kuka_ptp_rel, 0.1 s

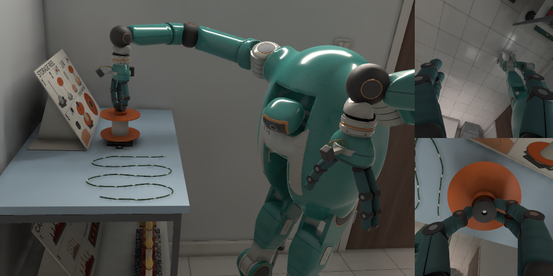R joints 73 86 -63 86 98 -89 107, 458 -466 141, 0 0 -100, 1 -100 0, 29, tips 0 -24 145, 12 23 146, -12 22 146. L joints 62 103 -45 127 -72 89 -47, 315 364 186, 0 0 -100, 0 -100 0, 126, tips 0 75 145, 12 -74 147, -12 -74 147. Torso joints 488. Base. Camera 897 756 554, -52 -77 -37, -85 52 9

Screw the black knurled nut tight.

R: PTP_REL {A1 -0.08, A2 0.02, A3 0.09, A4 0.00, A5 -0.03, A6 -0.11, A7 11.85}
R: GRIP(13.7)
R: SET_thumb({thumb_x 0.0, thumb_y -1.2, thumb_z 0.8})
